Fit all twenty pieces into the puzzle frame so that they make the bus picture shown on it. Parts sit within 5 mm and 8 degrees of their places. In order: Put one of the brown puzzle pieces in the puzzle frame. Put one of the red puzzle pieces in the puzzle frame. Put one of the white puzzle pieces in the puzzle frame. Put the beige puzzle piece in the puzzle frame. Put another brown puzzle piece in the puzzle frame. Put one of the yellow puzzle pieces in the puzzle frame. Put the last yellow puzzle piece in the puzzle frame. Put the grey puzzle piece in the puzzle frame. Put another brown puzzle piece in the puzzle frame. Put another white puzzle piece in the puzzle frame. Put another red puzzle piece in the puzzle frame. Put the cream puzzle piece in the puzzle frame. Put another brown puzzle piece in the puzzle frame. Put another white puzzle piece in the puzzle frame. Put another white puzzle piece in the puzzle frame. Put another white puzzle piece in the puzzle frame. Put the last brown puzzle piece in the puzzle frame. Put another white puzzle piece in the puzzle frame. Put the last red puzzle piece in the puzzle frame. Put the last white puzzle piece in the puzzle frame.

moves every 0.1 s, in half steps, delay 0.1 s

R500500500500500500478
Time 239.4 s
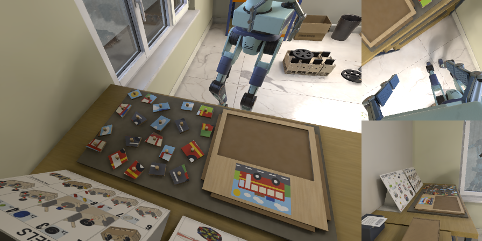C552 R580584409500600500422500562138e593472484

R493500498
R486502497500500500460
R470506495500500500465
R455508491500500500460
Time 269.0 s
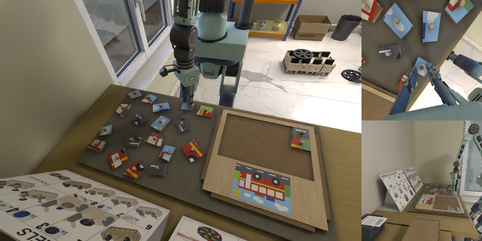C552 R498633377500600500457500590031e514481403

hold
hold
R500500500500500500469
hold
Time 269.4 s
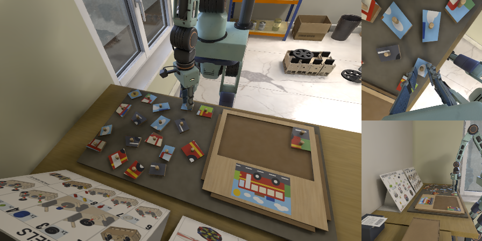C552 R498633377500600500458500591030e514481403

hold
hold
hold
hold
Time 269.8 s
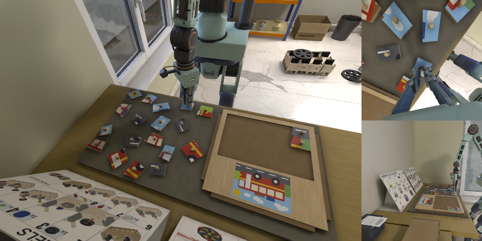C552 R498634376500600500458500591011e514481403

hold
hold
R500486500
R500474500500498500500
R504466498500492500500
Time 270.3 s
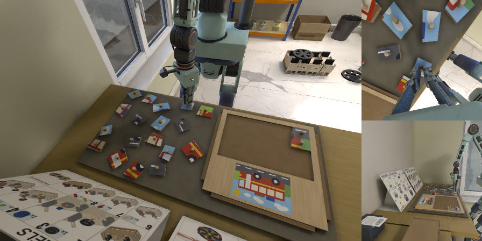C552 R498631376499600500457500590010e516480405

R510464493500486500500
R517466485502476499500
R523472478502466499500
R529480473500462500500
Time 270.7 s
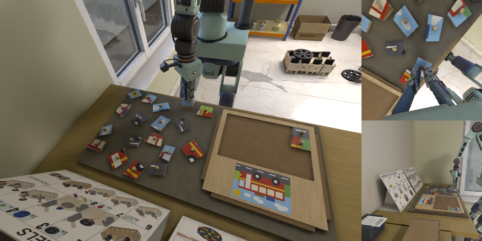C552 R501624374500600500445500584010e519476411

R535486467500460500500
R541494465500462500500
R542500462500462500500
R542500462499462498500
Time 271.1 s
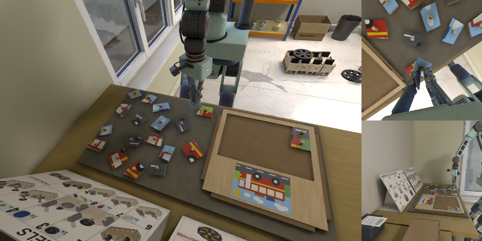C552 R509622367499600500423499564010e522477410

R542500462499462498500
R540500463499462498500
R542500462500462500500
R544500461500462500500
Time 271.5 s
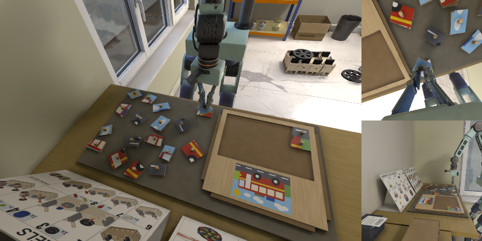C552 R519622357500600500406500535010e524478406

R542500462497462499500
R543500464497462499500e498510481
R541500465500462500500
R540500463500462500500
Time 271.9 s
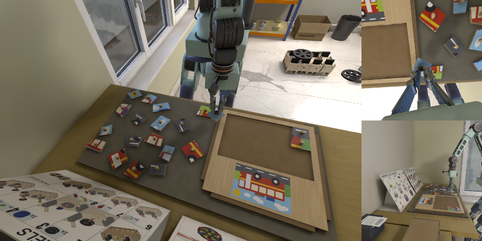C552 R527622350500600500401500510010e524481401

R542500462500462500500
R542500462499462498500
R540500463499462498500
R540500463500464500500
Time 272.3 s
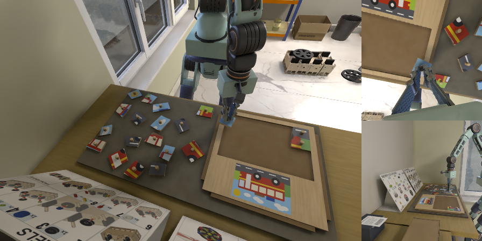C552 R536622342500600500402500480010e525484396

R543500464500464500500
R542500462497462499500
R540500463498462501500
R542500462500462500500
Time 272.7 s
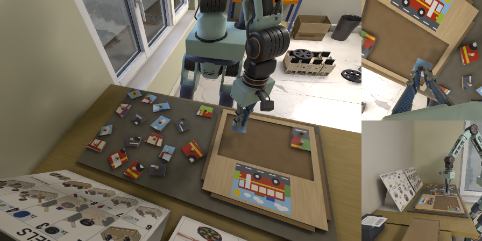C552 R545622334500600500412500453010e527488390

R542500462500462500500
R541500465499462498500
R542500462497462499500
R542500462498462501500
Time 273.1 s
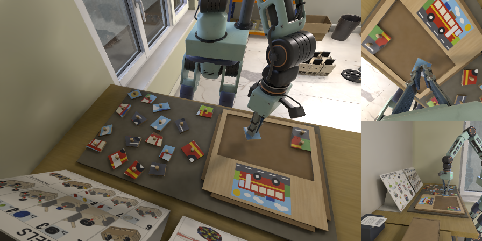C552 R554622325500600500429500429010e528493384

R542502462500462500500
R542502462500462500500
R540500463500462500500
R540500463497462499500
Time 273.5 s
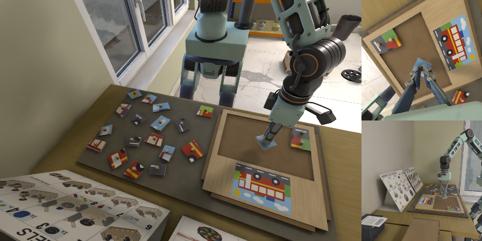C552 R563622317500600500453500412010e531500377

R542500462497464499500
R542500462500464500500
R542500462500462500500
R540500463499462498500
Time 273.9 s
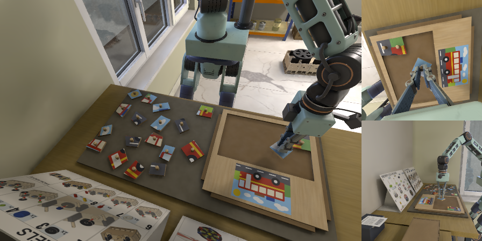C552 R573622308500600500480500402010e534508371

R541500465497462499500
R541504465498462501500
R537510467500462500500
R531516472500462500500
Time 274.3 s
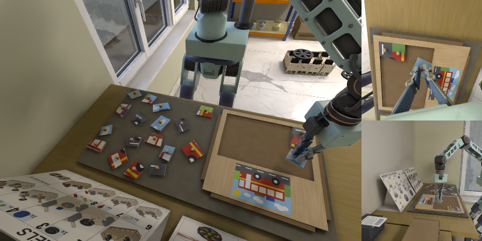C552 R583623299500600500513500401010e538517366

R523522478498464501500
R516524483497472499500
R513524489499482498500
R506518495
